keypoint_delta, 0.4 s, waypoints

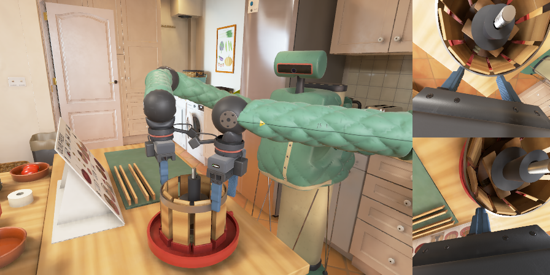R -112 318 655, 3 100 -2, 35 -3 -94, 0. L 51 318 558, -3 100 2, 52 0 85, 72. Base. Camera 476, 1 28 96, 100 -2 0

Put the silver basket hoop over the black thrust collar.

R493500504502500499503500499 L507502495500499505495499498 B500500500
